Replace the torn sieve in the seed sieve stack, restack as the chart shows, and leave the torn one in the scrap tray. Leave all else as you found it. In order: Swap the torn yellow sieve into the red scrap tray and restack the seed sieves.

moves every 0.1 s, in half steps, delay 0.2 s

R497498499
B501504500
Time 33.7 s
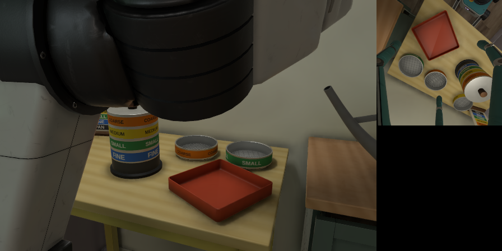C517 R519524424500600500404500528175t500404700i583548700m417548700e579464360

B505514500
B510528500
B515541500
B519552500
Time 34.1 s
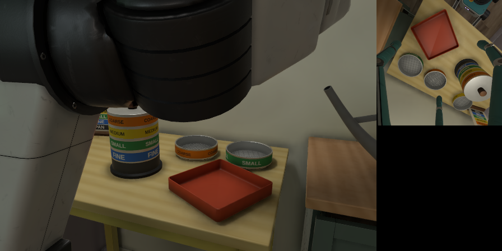C517 R517524427499600500404499528175t500404700i583548700m417548700e575464364

B522558500
B522560500
B521557501
B520552501
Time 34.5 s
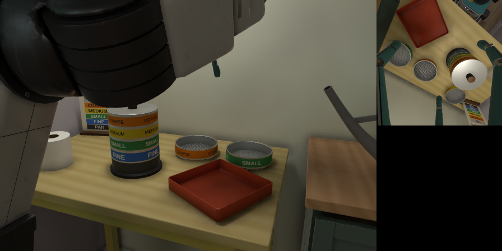C517 R494524443500600500404500528175t500404700i583548700m417548700e554464380

B517544500
B513533500
B507519500
hold
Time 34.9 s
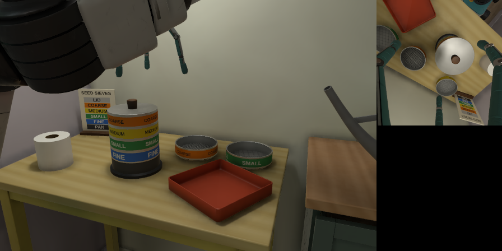C517 R478524455500600500404500528175t500404700i583548700m417548700e540465390

hold
hold
hold
hold
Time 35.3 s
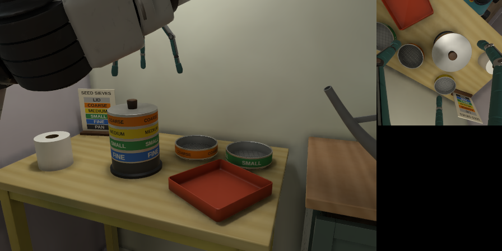C517 R478524455500600500404500528175t500404700i583548700m417548700e539465391

hold
hold
hold
hold
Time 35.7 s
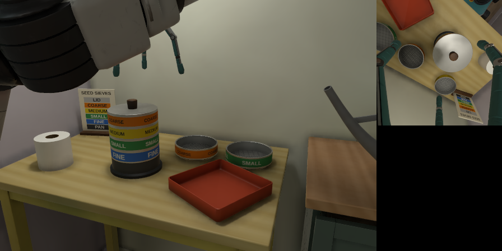C517 R477524455500600500404500528175t500404700i583548700m417548700e538465392

hold
R486504497500496500500t500501500i499499500m501499500
R470514495500490500500t500507500i494497500m506497500
R452534494500482500500t500512500i490494500m510494500
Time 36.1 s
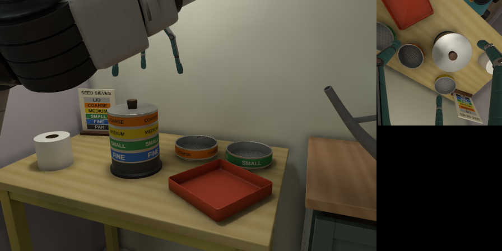C517 R477524455500600500404500528175t500404700i583548700m417548700e538465392

R443550493500478500500t500511500i490495500m510495500
R448556494500480500500t500511500i491495500m509495500
R459550495500486500500t500511500i491495500m509495500
R477532497500492500500t500511500i491494500m509494500
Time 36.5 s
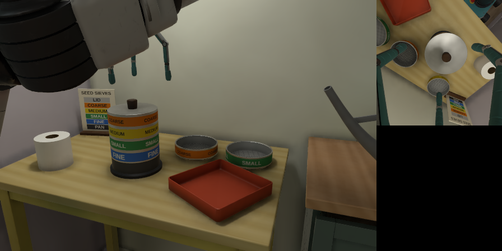C517 R469531455500600500401500517149t500419700i570541700m430541700e536467396

Rt500511500i491494500m509494500
Rt500511500i491494500m509494500
Rt500511500i490495500m510495500
Rt500511500i490495500m510495500
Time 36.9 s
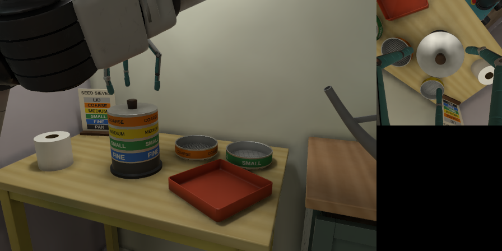C517 R467536454500600500401500514120t500435700i558533700m442533700e535468398

Rt500511500i490495500m510495500
Rt500511500i490494500m510494500
Rt500512500i490494500m510494500
R495496498t500512500i490494500m510494500
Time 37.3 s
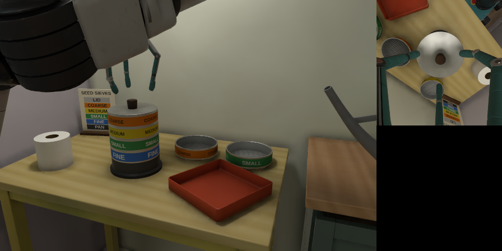C517 R467536454500600500401500514090t500450700i545526700m455526700e535468398

R493496499t500511500i490494500m510494500
Rt500505500i495497500m504497500
Rt500503500i495497500m505497500
Rt500507498i492496498m508496498
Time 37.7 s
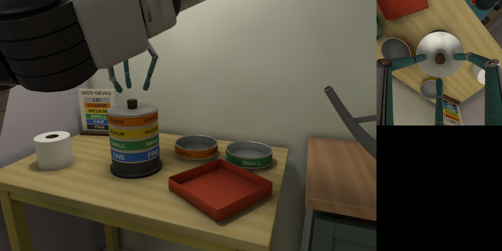C517 R466536454500600500401500514063t500463700i533519700m466519700e535468398

Rt500502500i499499500m501499500
Ri501500500m500500501
R497506499t500503501i498498501m503498501
R497524499t500505500i496498500
R497544499t500506500i496498500m505497500
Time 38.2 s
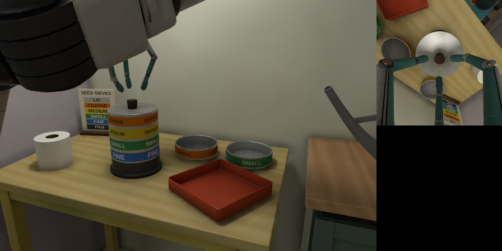C517 R466536454500600500401500514057t500466700i530517699m470517700e535468398

R497556499t500506500i495498500m505497500
R497556497t500506500i496498500m505497500
R497546497t500506500i496497500m505497500
R497530497t500506500i496497500m505497500
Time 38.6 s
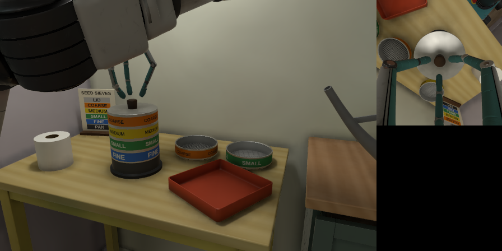C517 R466543454500600499401500514040t500475700i524514700m477513700e535472399

R497516499t500506500i496497500m505497500
Rt500506500i496498500m505497500
Rt500501500i496498500m505497500
Ri499500500m505497500
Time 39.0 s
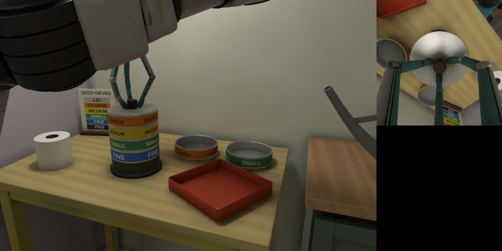C517 R466548454500600500401500514027t500482700i519511700m483509700e536474400

Rt500503499i498499499m503499499
Rt500511497i490494497m510495496
Rt500516495i482490494m517491493
R497492499t500513495i484491494m515492494
R496478500t500512496i485490494m514491494
R489468505
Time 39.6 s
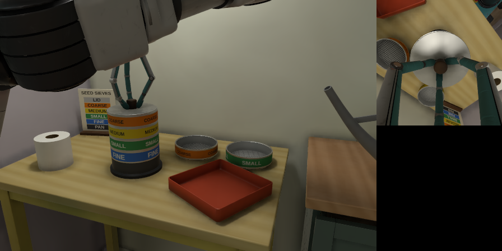C517 R466548454500600499401500514022t500485699i517511699m487508700e536474400

R474464515t500513496i483488493m516489493e480482515
R453470533502498499500t500514496i481488493m517489493e462478533
R429478553t500516495i479487492m519488492
R408484566t500517494m521488491
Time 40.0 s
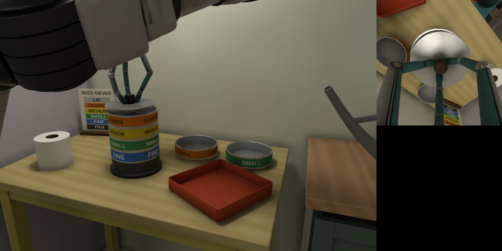C517 R463544457500600500401500514021t500485699i518510699m487508699e533471402

R397488575500498500500
R397490575500496500500i479486491
R405490569
R422492556
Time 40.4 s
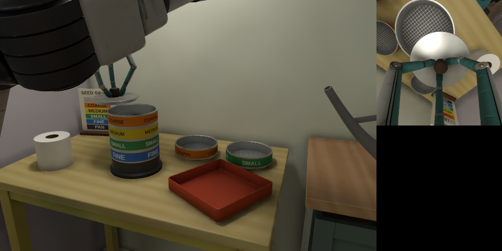C517 R448542469500600499401500512021t500485699i518511699m487508699e518469415

R441500542
R458518528
R470548521
R475578517503498501500
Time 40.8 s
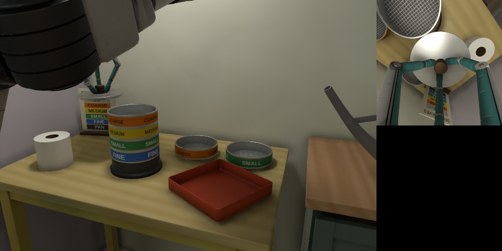C517 R437542477500600499401500511021t500485699i518510699m487508699e507470422

R479606513
R484622509
R489630505
R493628503
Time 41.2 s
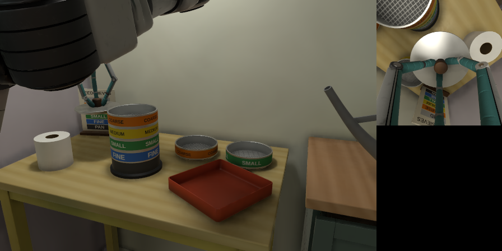C517 R433558480500600500401500510021t500485699i518510699m487508699e504478426

R496622500
R496606500e494552511
R497584497
R497556497
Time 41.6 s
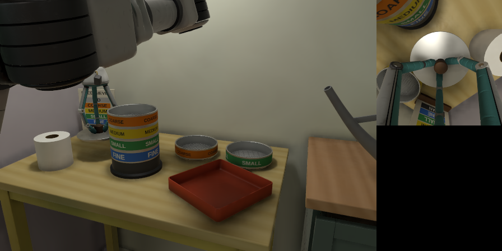C517 R433579481500600500401500510021t500485699i518510699m487508699e503489429

R497530499
R499510498
Rt500516495i478487491m520487491
hold
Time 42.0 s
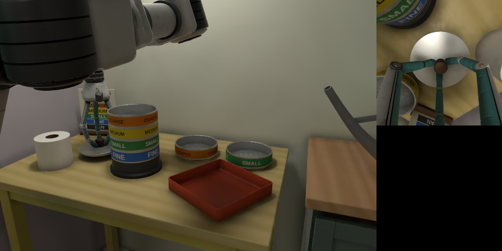C517 R432587481500600500401500510021t500485699i518510699m487508699e502492430

hold
R497498499
R497502499
R497506499
R497508499
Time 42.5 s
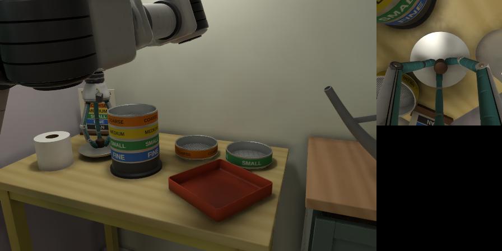C517 R433587481500600500401500510021t500485699i517511699m487508699e503492430

R497508499
R497510499
R499510498
R499510498
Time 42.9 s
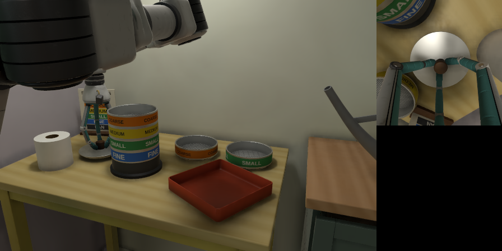C517 R432589481500600500401500510021t500485699i517511699m487508699e502493430

R498508496
R497508497
R497508497
R497496499
